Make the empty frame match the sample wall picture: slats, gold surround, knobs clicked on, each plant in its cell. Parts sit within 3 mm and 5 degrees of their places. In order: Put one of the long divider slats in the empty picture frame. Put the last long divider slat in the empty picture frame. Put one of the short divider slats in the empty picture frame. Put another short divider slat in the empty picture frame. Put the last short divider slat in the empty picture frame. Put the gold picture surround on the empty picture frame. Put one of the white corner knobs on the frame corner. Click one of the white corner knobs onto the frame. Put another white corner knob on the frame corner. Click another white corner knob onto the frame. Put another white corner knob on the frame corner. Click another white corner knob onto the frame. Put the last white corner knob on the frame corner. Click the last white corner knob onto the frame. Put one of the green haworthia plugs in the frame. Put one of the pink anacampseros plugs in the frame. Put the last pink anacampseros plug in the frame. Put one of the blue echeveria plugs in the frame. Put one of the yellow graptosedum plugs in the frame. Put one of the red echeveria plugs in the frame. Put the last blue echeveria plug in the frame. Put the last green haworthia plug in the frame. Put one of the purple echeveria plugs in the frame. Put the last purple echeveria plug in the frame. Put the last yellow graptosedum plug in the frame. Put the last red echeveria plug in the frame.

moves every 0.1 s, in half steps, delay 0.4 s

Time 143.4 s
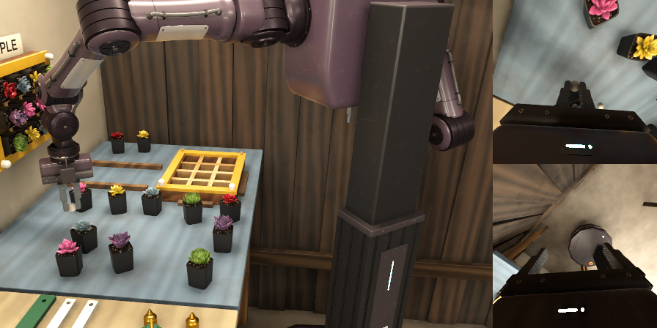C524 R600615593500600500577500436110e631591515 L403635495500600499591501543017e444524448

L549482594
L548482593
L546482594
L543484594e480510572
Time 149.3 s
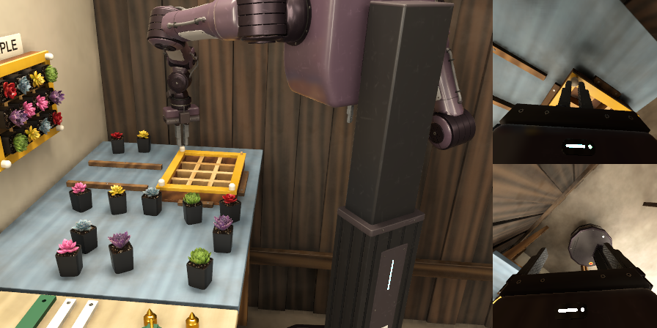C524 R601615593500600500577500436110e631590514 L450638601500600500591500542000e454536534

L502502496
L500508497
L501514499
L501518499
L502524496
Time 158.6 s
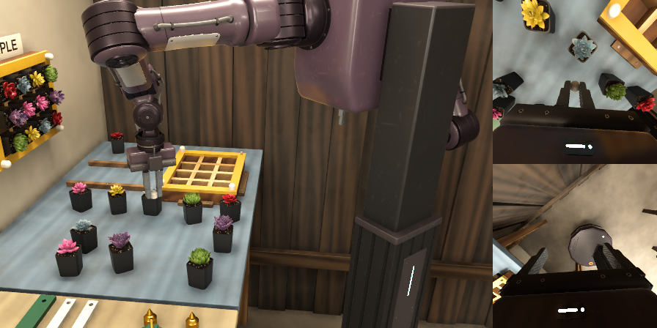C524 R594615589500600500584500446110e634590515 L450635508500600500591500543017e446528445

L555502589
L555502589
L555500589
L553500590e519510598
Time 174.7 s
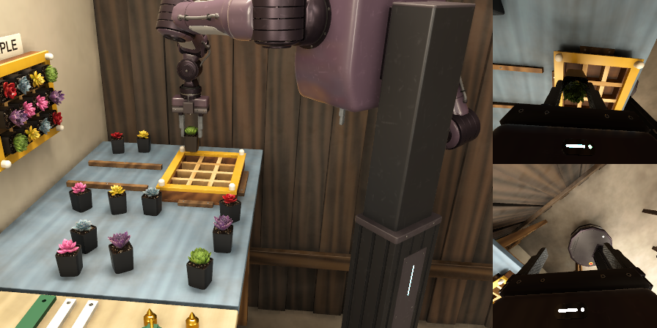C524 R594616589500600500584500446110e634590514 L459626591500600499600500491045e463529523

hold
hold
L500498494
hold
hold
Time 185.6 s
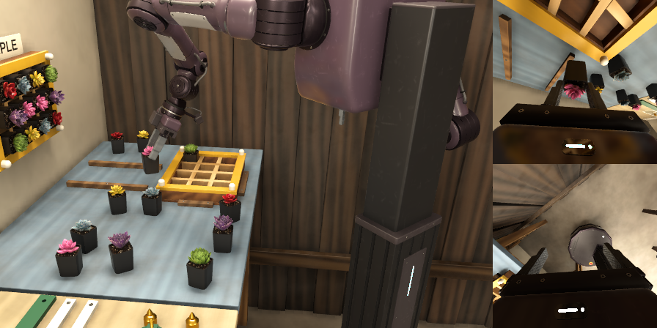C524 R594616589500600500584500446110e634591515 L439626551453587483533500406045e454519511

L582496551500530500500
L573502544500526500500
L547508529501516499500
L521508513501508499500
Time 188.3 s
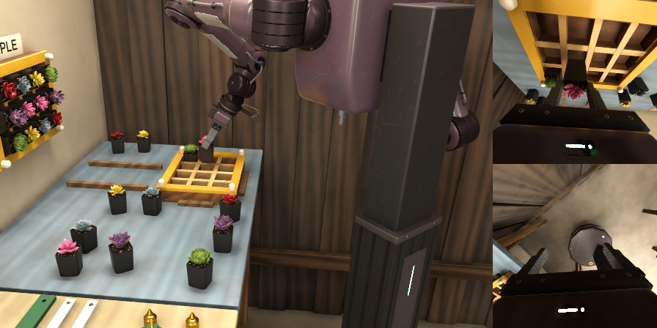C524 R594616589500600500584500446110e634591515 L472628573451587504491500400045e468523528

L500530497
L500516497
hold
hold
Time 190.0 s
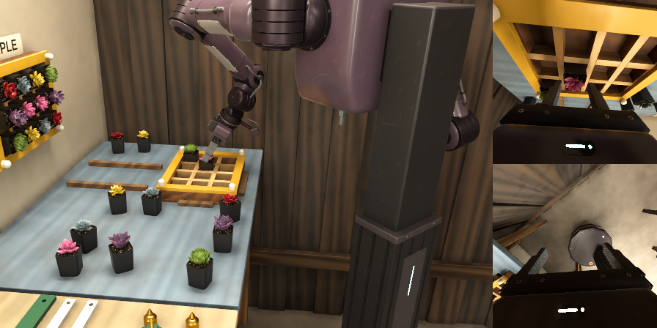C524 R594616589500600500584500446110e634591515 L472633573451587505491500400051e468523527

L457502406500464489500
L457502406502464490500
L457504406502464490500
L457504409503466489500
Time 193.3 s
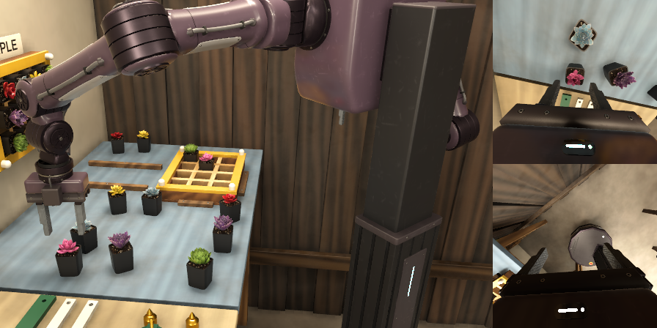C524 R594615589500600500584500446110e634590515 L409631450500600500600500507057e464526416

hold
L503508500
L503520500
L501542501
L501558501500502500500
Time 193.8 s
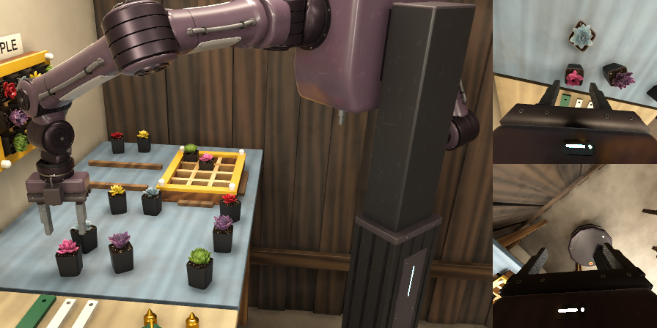C524 R594615589500600500584500446110e634590515 L409631450500600500600500507057e464526416

L501546501
L503526500
L504510499501500501500
hold
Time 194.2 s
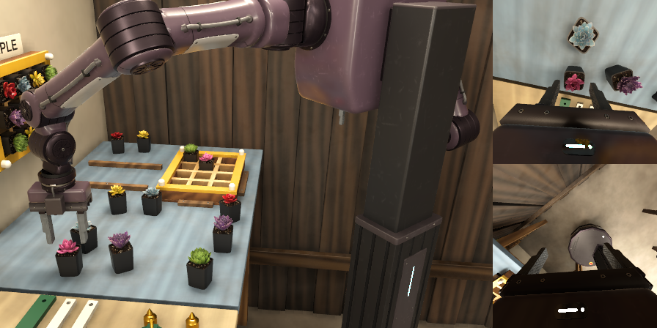C524 R594615589500600500584500446110e634590515 L409640451500600499600500507057e460526421

L504498499
L503498500500500500497
hold
hold
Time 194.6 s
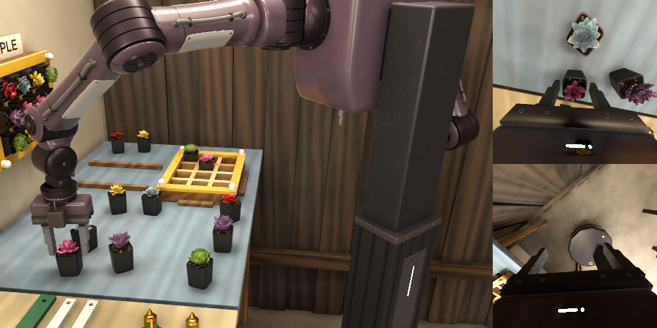C524 R594615589500600501584500446110e634590515 L409644451500600500600500506057e459526422

hold
L501498499500500500497
hold
L503498500500500500497
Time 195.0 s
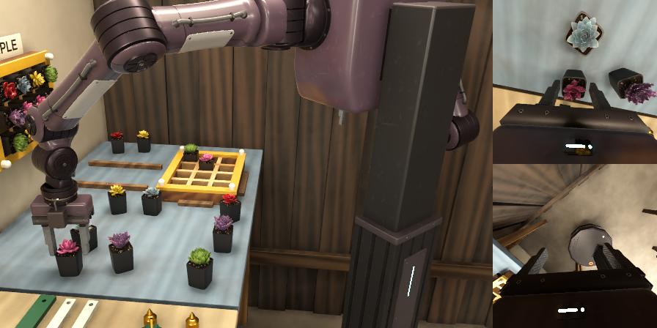C524 R594615589500600500584500446110e634590515 L409644451500600500600500506054e459526422

hold
L503496500500500500497
hold
L503498500501500501497
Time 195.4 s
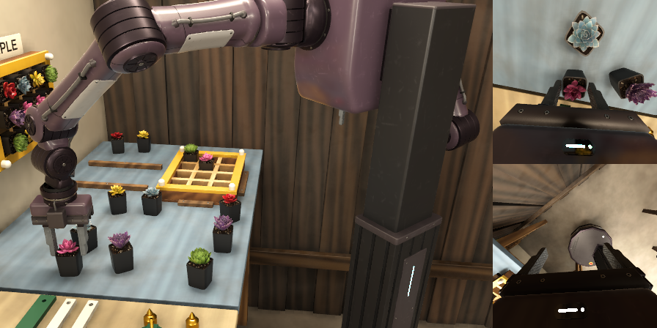C524 R594615589500600500584500446110e634590515 L409644451500600500600500506048e459526423

hold
L503498500500500500500
hold
hold
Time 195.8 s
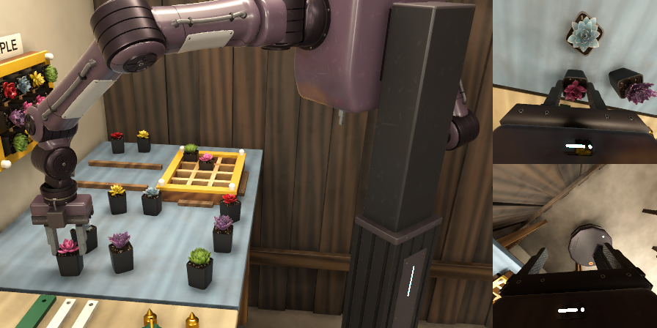C524 R594615589500600500584500446110e634590515 L409644451500600500600500506045e459526422

hold
L501486499
L503472500
L507444504
L511420512
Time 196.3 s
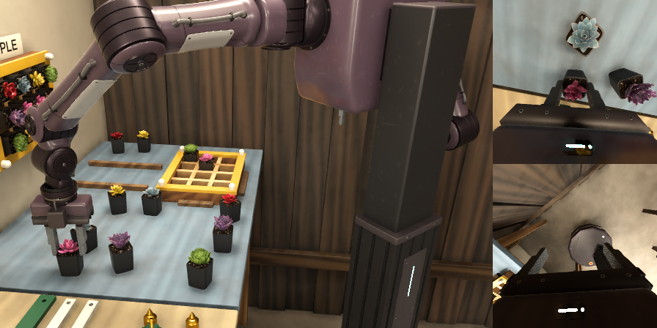C524 R594615589500600500584500446110e634590515 L409644451500600500600500506045e459526422

L518412527
L527418546
L538438563500502500500
L546460577500504500500
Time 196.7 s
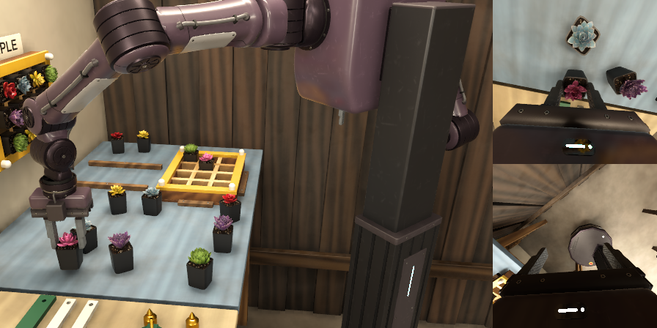C524 R594615589500600501584500446110e634590515 L410633452500600500600500506045e464525417

L552480586499504499500
L553494590499504499500
L555500592500504500500
L555502592500504500500
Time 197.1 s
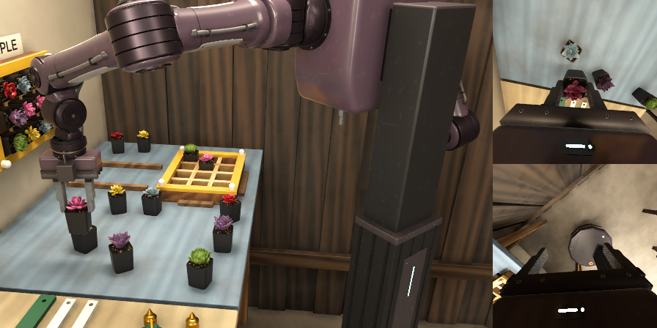C524 R594615589500600500584500446110e633590515 L418619465500600501600500505045e465525415

L556504590501504499500
L555504589503504500500
L555504589500504500500
L555502592500504500500
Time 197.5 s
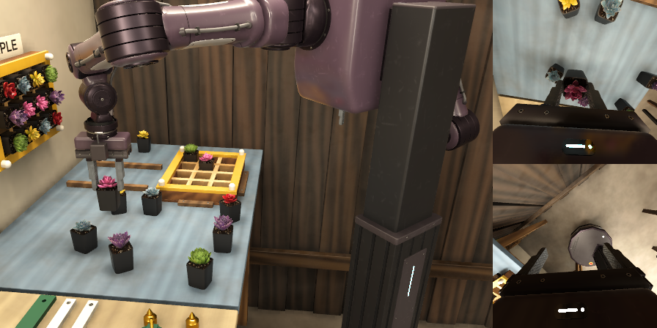C524 R594615589500600500584500446110e634590515 L429619486500600499600500502045e458524424

L555502592500504500500e460498585
L555504589500504500500e464494593
L553504590e473502596
L553502590501504501500e480508597
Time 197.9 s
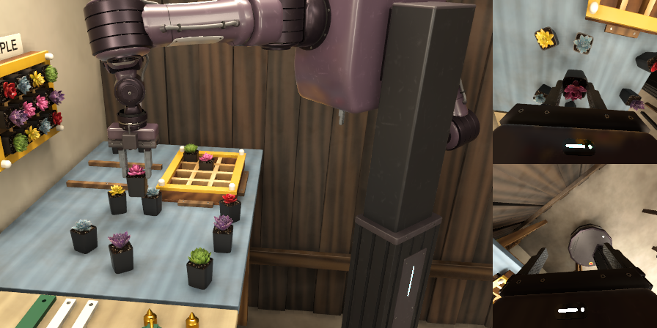C524 R594615589500600501584500446110e634590515 L441620506500600500600500499045e449525438

L556502590e487504602
L556502590501504499500
L555504589501504499500
L553508587500504500500
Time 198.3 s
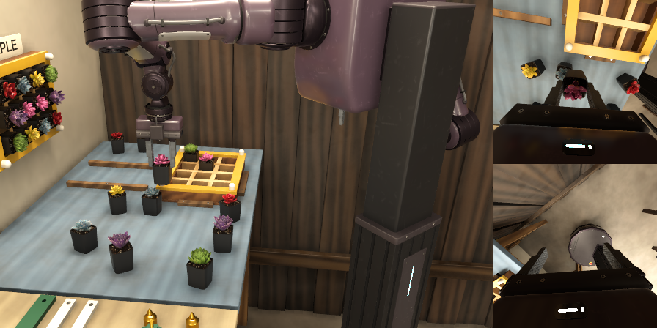C524 R594616589500600500584500446110e634590515 L453622526500600500600500496045e442525459

L551510585500504500500
L545514573500504500500
L530512549
L516508526
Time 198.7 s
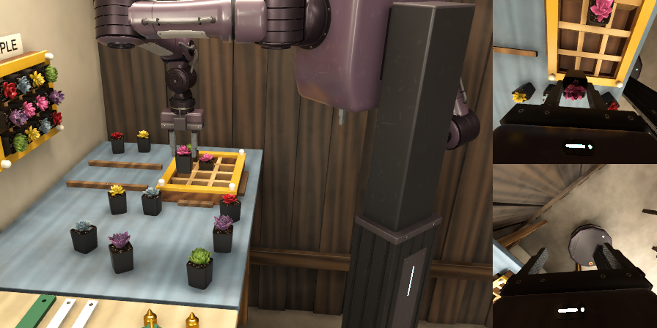C524 R594615589500600500584500446110e634590515 L464623546500600500600500493045e443527482

L507504507
L501500499503500500500
hold
hold
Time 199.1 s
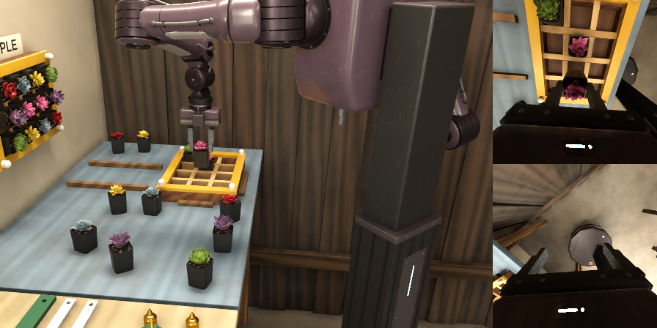C524 R594616590500600500584500446110e634590514 L471626558500600499600500491045e446530495

hold
hold
L499498499
hold
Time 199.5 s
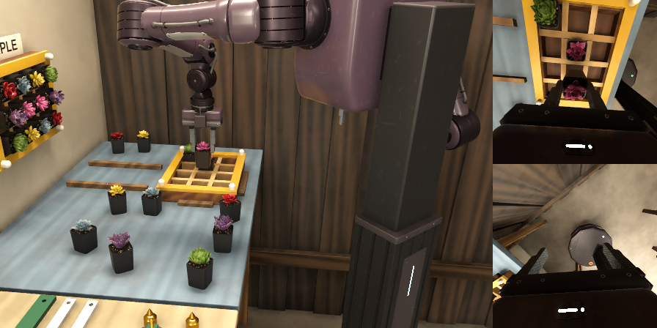C524 R594615589500600500584500446110e634590514 L471627559500600500600500491045e446530495

hold
hold
hold
hold
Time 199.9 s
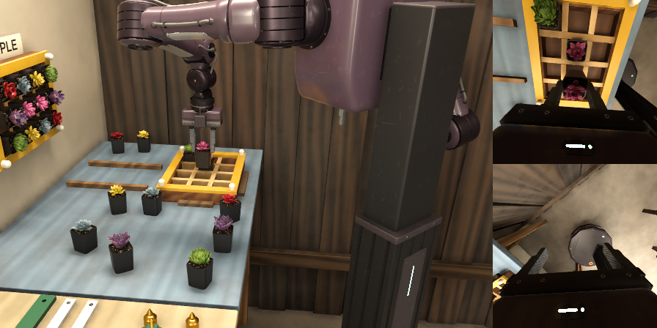C524 R594615589500600500584500446110e634590514 L471627559500600500600500491045e446530495

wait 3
L500502497
L500506497
L500516497
L501526499
L503534497
L503540497
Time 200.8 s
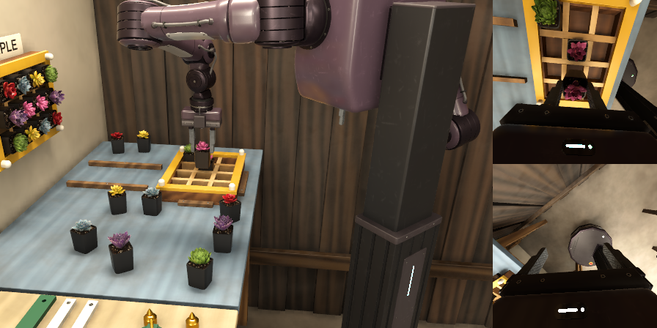C524 R594616589500600500584500446110e634590514 L471627559500600500600500491045e446530495

L501544499
L501542499
L501530499e505506511
L500516497e504502510
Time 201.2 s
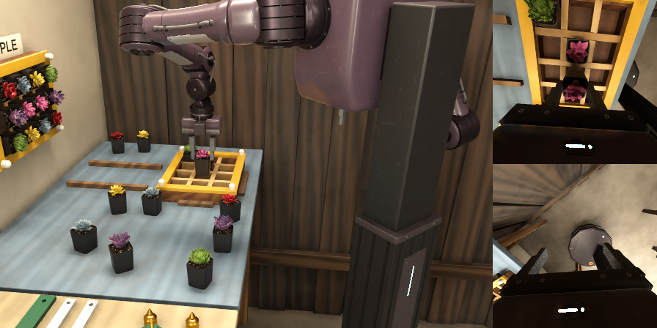C524 R594616589500600500584500446110e634590514 L471636558500600500600500491045e447534496

hold
hold
hold
hold
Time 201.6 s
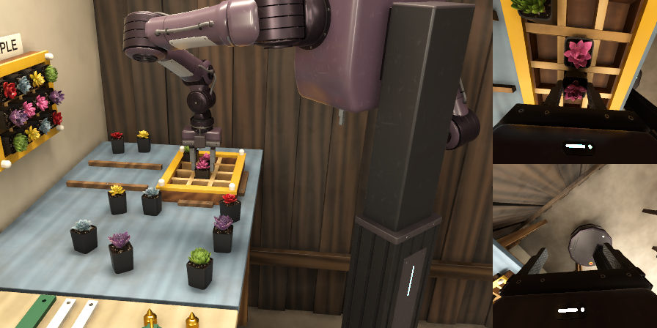C524 R594616589500600500584500446110e634590515 L471642559500600500600500491045e448536498

hold
L502500496
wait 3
L501502499500500500506
hold
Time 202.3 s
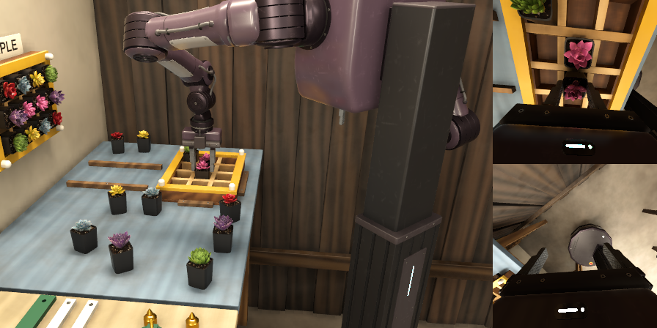C524 R594615589500600500584500446110e634590515 L471642558500600500600500491045e448536498

hold
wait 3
L501492499
L501480499
L500460497
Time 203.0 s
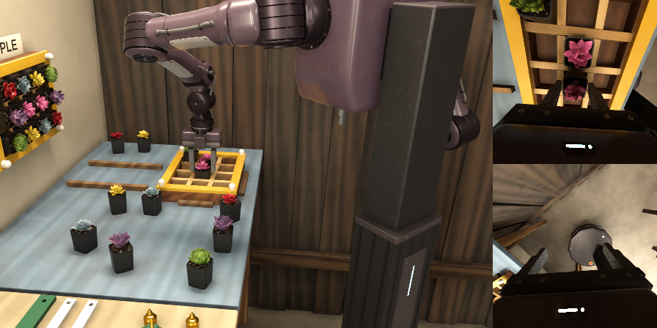C524 R594616589500600500584500446110e634590515 L471643558500600500600500491051e448537498

L497434494
L489426483500494500506
L475440460499484501500
L460466438499476501500
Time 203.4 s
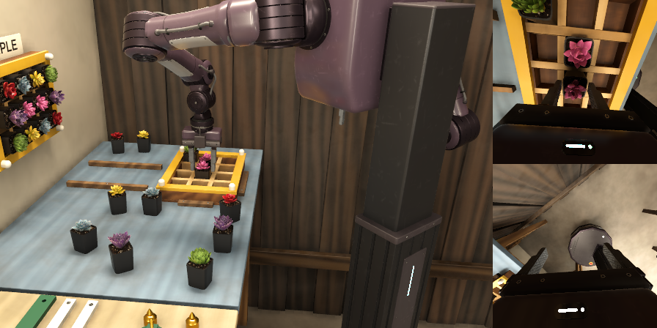C524 R594615589500600500584500446110e634590515 L471640558500600500600500491051e447535497

L445490422500470500500
L438504412499468499500
L438508410499466499500
L440510411500466500500
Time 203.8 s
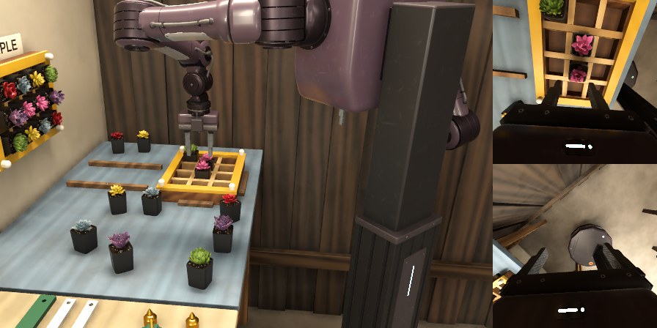C524 R594616589500600500584500446110e634590515 L466626550499600500600501502057e443529486

L441508412500466500500
L441506412500466500500
L441508412500466500500
L441508412499466501500
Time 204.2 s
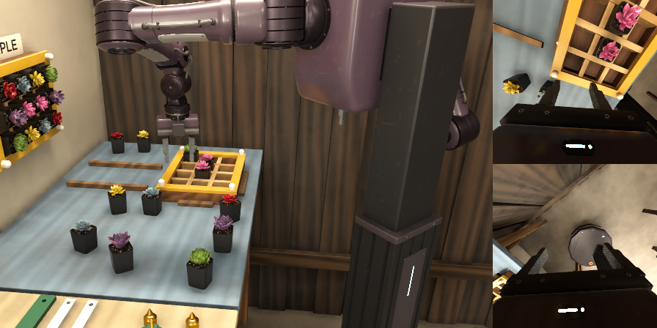C524 R594615589500600500584500446110e634590515 L451627531500600500596500528057e442528464

L438508412499466501500
L440508414500466500500
L441506412500466500500
L441506412500466503500
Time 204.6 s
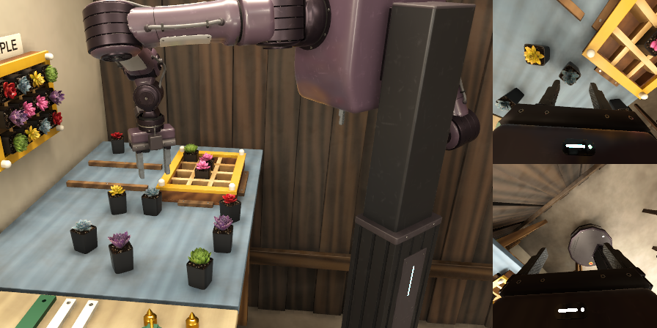C524 R594615589500600500584500446110e634590515 L439629514501600500587499549057e446527446

L441506412500466503500
L442506417500466500500
L446506421500468500500
L458504435500476500500
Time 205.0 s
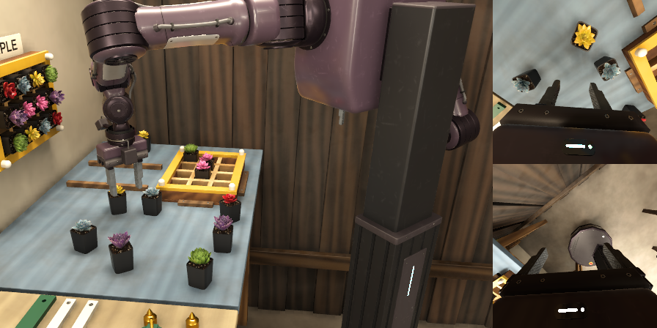C524 R594615589500600500584500446110e634590515 L425631494500600500571500570057e451526433

L475502460500486500500
L489500480499492501500
hold
hold
